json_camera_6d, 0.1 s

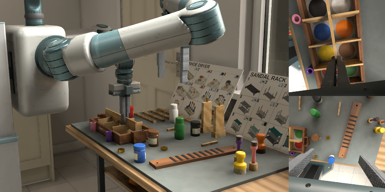R 98 -69 1375, 1 98 22, 52 18 -84, 128. L -84 106 1666, 0 98 20, 86 -10 50, 4. Base. Camera 541, -1 -98 -22
{"right": {"position": [0.098, -0.069, 1.375], "rotation": [0.857, -0.121, 0.501, 0.515, 0.179, -0.838], "gripper": 0.128}, "left": {"position": [-0.084, 0.106, 1.666], "rotation": [-0.514, -0.174, 0.840, 0.858, -0.103, 0.503], "gripper": 0.004}, "base": [0.000, 0.000, 0.000]}

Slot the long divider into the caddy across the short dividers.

{"right": {"position": [0.098, -0.069, 1.375], "rotation": [0.857, -0.121, 0.501, 0.515, 0.179, -0.838], "gripper": 0.128}, "left": {"position": [-0.083, 0.112, 1.668], "rotation": [-0.514, -0.174, 0.840, 0.858, -0.104, 0.503], "gripper": 0.000}, "base": [0.000, 0.000, 0.000]}
